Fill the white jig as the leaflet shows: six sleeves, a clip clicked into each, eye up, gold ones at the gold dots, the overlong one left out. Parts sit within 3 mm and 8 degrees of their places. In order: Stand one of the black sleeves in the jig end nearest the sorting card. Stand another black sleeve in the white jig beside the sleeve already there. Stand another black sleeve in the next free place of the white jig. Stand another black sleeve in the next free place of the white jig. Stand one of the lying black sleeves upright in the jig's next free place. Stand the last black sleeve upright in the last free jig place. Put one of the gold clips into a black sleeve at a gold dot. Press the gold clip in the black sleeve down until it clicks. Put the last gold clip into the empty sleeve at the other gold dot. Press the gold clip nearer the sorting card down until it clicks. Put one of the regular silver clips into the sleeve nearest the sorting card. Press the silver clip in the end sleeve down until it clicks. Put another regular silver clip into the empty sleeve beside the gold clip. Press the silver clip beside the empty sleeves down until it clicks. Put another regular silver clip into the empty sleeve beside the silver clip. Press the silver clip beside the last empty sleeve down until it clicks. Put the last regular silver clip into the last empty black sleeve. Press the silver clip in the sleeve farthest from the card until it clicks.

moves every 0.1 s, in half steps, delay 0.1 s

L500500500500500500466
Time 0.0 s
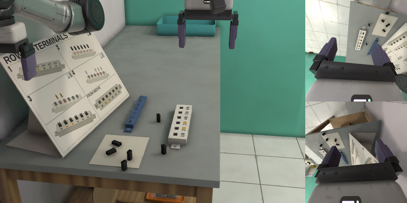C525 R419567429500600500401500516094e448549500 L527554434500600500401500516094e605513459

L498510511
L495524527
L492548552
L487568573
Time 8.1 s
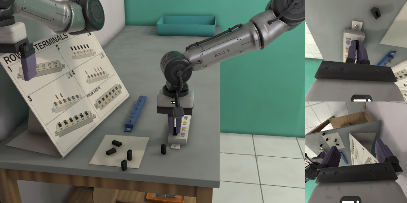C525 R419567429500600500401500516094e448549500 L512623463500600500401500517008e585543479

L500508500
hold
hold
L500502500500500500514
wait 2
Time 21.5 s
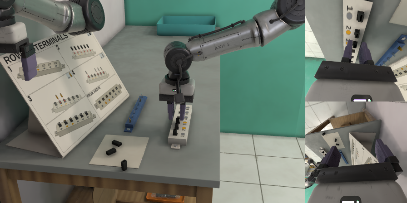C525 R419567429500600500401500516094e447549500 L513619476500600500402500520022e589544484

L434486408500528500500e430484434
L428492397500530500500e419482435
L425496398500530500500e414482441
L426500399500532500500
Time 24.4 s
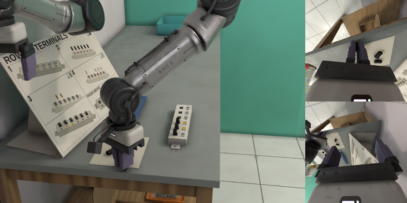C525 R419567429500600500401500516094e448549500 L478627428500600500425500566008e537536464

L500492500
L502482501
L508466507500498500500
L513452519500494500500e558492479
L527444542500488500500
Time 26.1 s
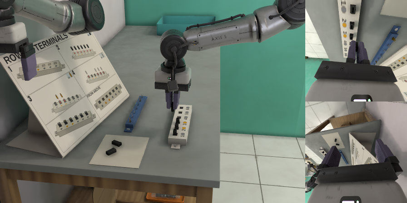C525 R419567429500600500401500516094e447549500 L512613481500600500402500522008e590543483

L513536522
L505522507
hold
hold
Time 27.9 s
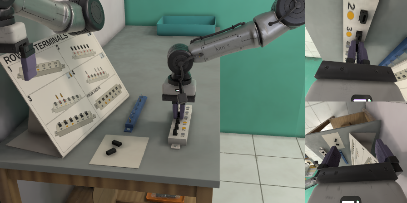C525 R419567429500600500401500516094e448549500 L516624487500600500401500517008e591545489

hold
hold
hold
L500490500
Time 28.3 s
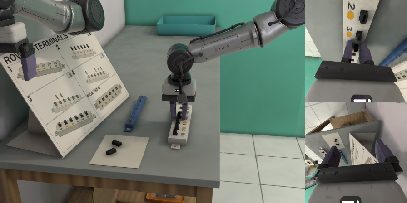C525 R419567429500600500401500516094e448549500 L516624487500600500401500517022e591546488

L500476500
L489470491500514500500
L473474479500538503500
L453482462500564503500e459484438
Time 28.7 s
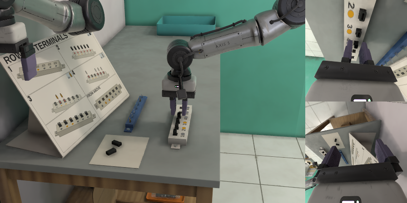C525 R419567429500600500401500516094e447549500 L515620486500600500402500521022e591545487

L440490450502584504500e441478422
L431496443502594504500e429474417
L431498443500598506500e424472423
L432502444499598504500e421468432
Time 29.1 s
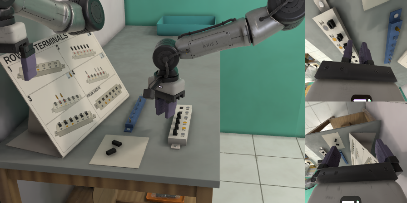C525 R419567429500600500401500516094e448549500 L504618477498600501428497570022e580541472

L432504444499598504500e419466441
L431508443499598507500e415466448
L432510444499598507500
L437512448496594507500
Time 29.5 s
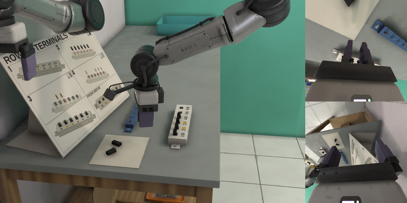C525 R418567429500600500401500516094e448549500 L489619465495600503492496600022e563534459

L443516453496584507500
L456520465498564506500
L473520476497540503500
L488516490499522502500
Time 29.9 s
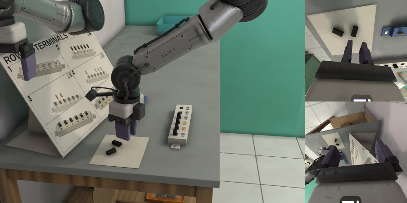C525 R418567429500600500401500516094e448549500 L477622455493600505550499587022e547529456

hold
L500502500
hold
L498500499500500500506
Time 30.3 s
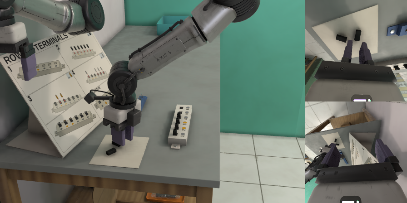C525 R419567429500600500401500516094e447549500 L475624454493600505558500582022e544530456

L500504500
L502512501500498500500
L500520503
L499524502500500500472
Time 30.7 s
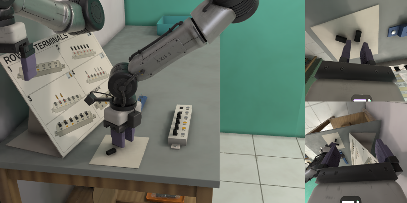C525 R419567429500600500401500516094e448549500 L476626454493600505557500582028e544530457

L499520502
hold
hold
hold
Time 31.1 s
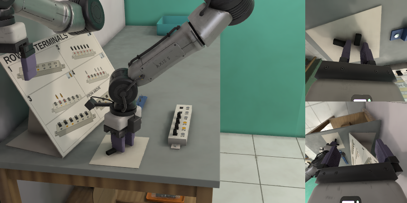C525 R419567429500600500401500516094e448549500 L475629454493600505558500582021e542532459

hold
hold
hold
hold
L501494498
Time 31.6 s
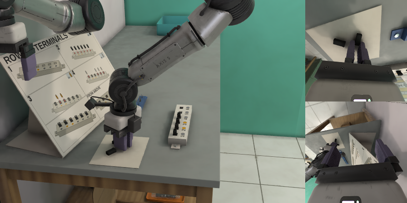C525 R419567429500600500401500516094e448549500 L475629454493600505558500582012e542532459

L501486498
L505468504505490504500
L511448515513474509500e554482475
L525442529525452514500e581488480
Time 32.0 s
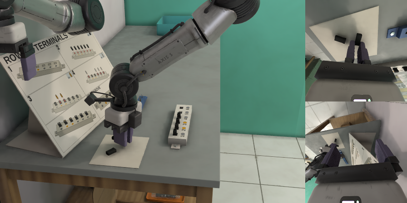C525 R418567429500600500401500516094e448549500 L476624455491599507553499585012e545531457

L537446540541430517500e605502498
L542458549555416516500e612514520
L543466551559414511500e603518534
L540474548564416505500e594520542
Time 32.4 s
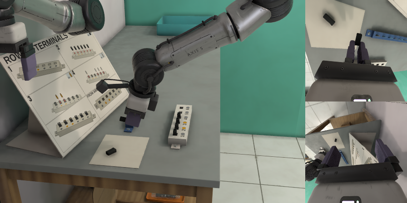C525 R419567429500600500401500516094e447549500 L484613464469590529499469595012e570531458

L539478547567418500500
L540482545568420495500
L540484545570420492500
L540488543572422491500
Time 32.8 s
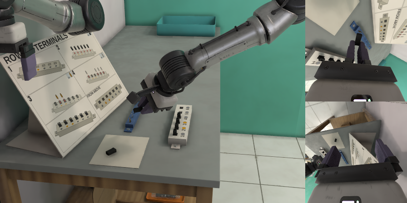C525 R419567429500600500401500516094e447549500 L493609474448573545451432554012e586535469

L538490541573424489500e564512558
L540494540574426490500e560508560
L540494540577428490500
L540496540577432493500
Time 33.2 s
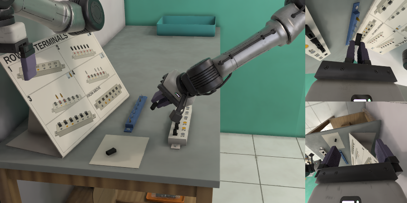C525 R418567429500600500401500516094e447549500 L500607481430555546435425491012e597537478

L538500538581434496500
L541504538582436500500
L542508537584440504500
L542516534582448510500
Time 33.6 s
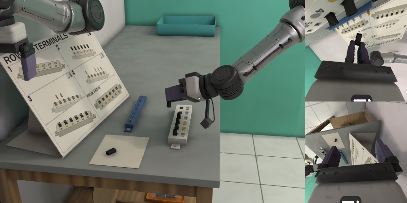C525 R419567429500600500401500516094e447549500 L509607489412532534454454424012e607540495

L539524531578456514500e492528601
L529530525559468514500e475532592
L517534520537482509500e468530565
L506526508517492504500e472520532
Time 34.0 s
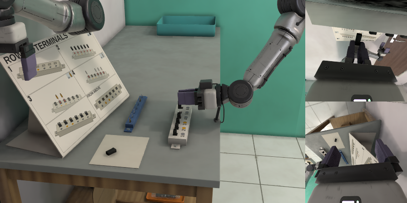C525 R419567429500600500401500516094e448549500 L516612495402511518482496402012e606545515

hold
L500504500
hold
L500500500
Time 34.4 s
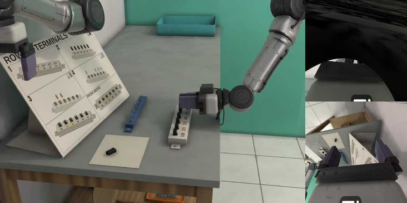C525 R419567429500600500401500516094e448549500 L517615496402509516483500401011e603547519

L498502499
L501508498
L500512500
L500512500
L500512500
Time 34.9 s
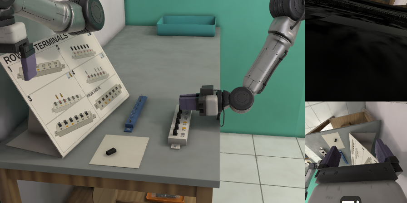C525 R419567429500600500401500516094e448549500 L517616496402508517483500401011e601548519

L500512500
L500510500
hold
hold
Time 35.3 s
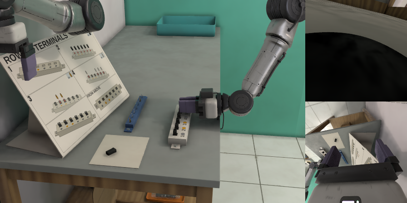C525 R419567429500600500401500516094e448549500 L517619496402509517483500401011e599549519

hold
L500500500500500500511
hold
hold
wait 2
